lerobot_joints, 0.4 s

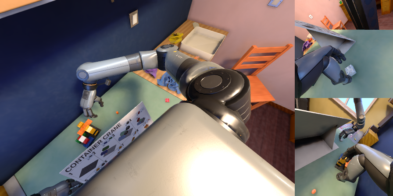R joints 56 41 -64 98 102 -69 -57, 467 2 192, -8 -2 -100, -42 91 2, 50, tips 16 13 124, 27 79 124, 6 80 125, -13 40 67. L joints -28 68 -14 120 91 -62 -92, 252 317 52, 0 0 -100, 18 98 0, 55, tips 17 -11 124, 27 -82 125, 6 -83 125, -13 -40 66. Torso joints 778. Base. Camera 101 -44 737, 38 -34 -86, -66 -75 0
{"right_j1.pos": 56.0, "right_j2.pos": 41.3, "right_j3.pos": -64.0, "right_j4.pos": 98.0, "right_j5.pos": 101.8, "right_j6.pos": -68.5, "right_j7.pos": -56.6, "right_grip.pos": 52, "right_thumb_x.pos": 16.5, "right_thumb_y.pos": 13.3, "right_thumb_z.pos": 123.7, "right_index_x.pos": 26.5, "right_index_y.pos": 79.4, "right_index_z.pos": 124.5, "right_middle_x.pos": 5.6, "right_middle_y.pos": 80.0, "right_middle_z.pos": 124.7, "right_ring_x.pos": -13.1, "right_ring_y.pos": 40.2, "right_ring_z.pos": 66.6, "left_j1.pos": -28.1, "left_j2.pos": 67.8, "left_j3.pos": -13.6, "left_j4.pos": 119.9, "left_j5.pos": 91.5, "left_j6.pos": -61.5, "left_j7.pos": -92.0, "left_grip.pos": 57, "left_thumb_x.pos": 16.9, "left_thumb_y.pos": -10.9, "left_thumb_z.pos": 123.9, "left_index_x.pos": 26.8, "left_index_y.pos": -82.4, "left_index_z.pos": 124.6, "left_middle_x.pos": 5.6, "left_middle_y.pos": -82.6, "left_middle_z.pos": 124.7, "left_ring_x.pos": -13.1, "left_ring_y.pos": -39.9, "left_ring_z.pos": 66.2, "t1.pos": 778.3, "forward.pos": 0.0, "left.pos": 0.0, "turn_left.pos": 0.0}

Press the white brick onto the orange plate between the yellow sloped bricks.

{"right_j1.pos": 48.0, "right_j2.pos": 55.4, "right_j3.pos": -61.4, "right_j4.pos": 109.6, "right_j5.pos": 101.4, "right_j6.pos": -65.3, "right_j7.pos": -62.7, "right_grip.pos": 52, "right_thumb_x.pos": 16.6, "right_thumb_y.pos": 12.6, "right_thumb_z.pos": 123.9, "right_index_x.pos": 26.8, "right_index_y.pos": 79.3, "right_index_z.pos": 124.5, "right_middle_x.pos": 5.6, "right_middle_y.pos": 80.0, "right_middle_z.pos": 124.9, "right_ring_x.pos": -13.4, "right_ring_y.pos": 41.0, "right_ring_z.pos": 65.9, "left_j1.pos": -27.9, "left_j2.pos": 67.8, "left_j3.pos": -13.6, "left_j4.pos": 119.7, "left_j5.pos": 91.5, "left_j6.pos": -61.6, "left_j7.pos": -92.1, "left_grip.pos": 58, "left_thumb_x.pos": 16.9, "left_thumb_y.pos": -10.6, "left_thumb_z.pos": 123.9, "left_index_x.pos": 26.5, "left_index_y.pos": -82.6, "left_index_z.pos": 124.6, "left_middle_x.pos": 5.6, "left_middle_y.pos": -83.0, "left_middle_z.pos": 124.7, "left_ring_x.pos": -13.3, "left_ring_y.pos": -40.1, "left_ring_z.pos": 65.9, "t1.pos": 778.5, "forward.pos": 0.0, "left.pos": 0.0, "turn_left.pos": 0.0}
